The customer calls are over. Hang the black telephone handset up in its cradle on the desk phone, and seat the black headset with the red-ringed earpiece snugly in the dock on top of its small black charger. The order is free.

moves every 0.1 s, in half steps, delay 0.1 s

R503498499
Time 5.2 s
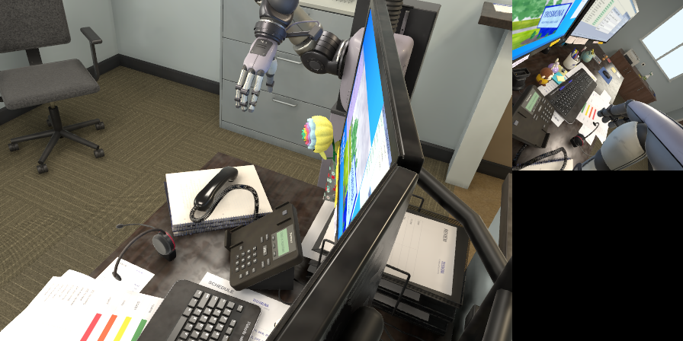C537 R512602446500600500455500411081t513490603i518589604m503590605r489590602e510569541

hold
Ri501500500r500491501
Rm501500500r500464495
Ri502500500m502500500r502447472
Rr502458456
Rr502482465
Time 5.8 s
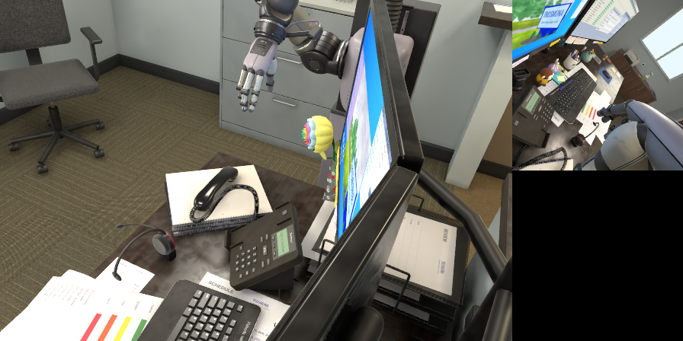C537 R512602446500600500455500411081t513490603i519589604m504590605r489552595e510569541

Rr501497483
Rr500499494
Rr500500495
R506500499
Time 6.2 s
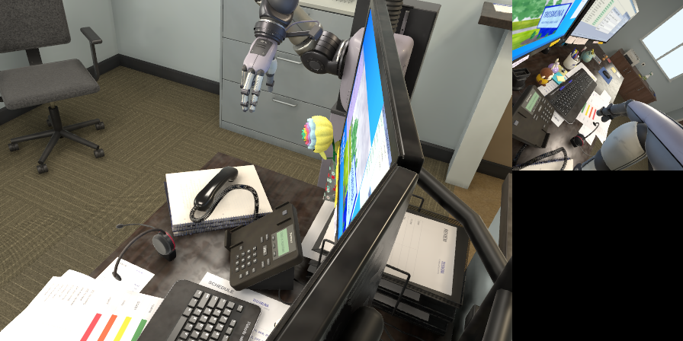C537 R512602446500600500455500411081t513489603i520589604m505590605r492533559e510569541

R510504492498496496500
R521510483498490489500
R533518469494484480500e497506483
R547524454489478469500e497508476
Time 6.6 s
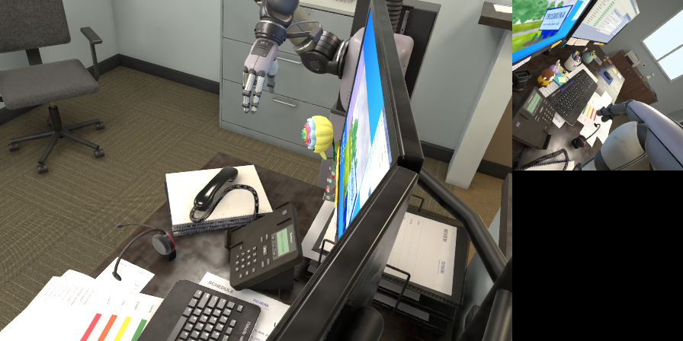C537 R513603445502600499457500410081t513489603i520589604m505590605r491534555e510569541

R560526439483474460500e496512469
R569524424476472453500e495520461
R571518410466474446500e492526454
R564510399457480441500e492532450
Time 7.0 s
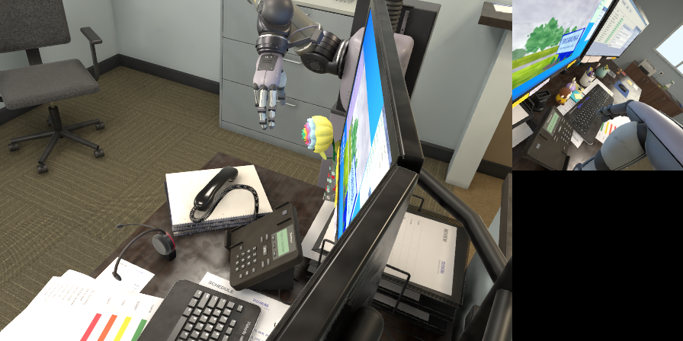C537 R522607437521598494469501405081t513489603i520589604m505590605r491534555e509571536

R549500386448490437500e491536444
R524494377441506437500e491544441
R489490368435526438500e490550438
R445496368435546445500e490558438
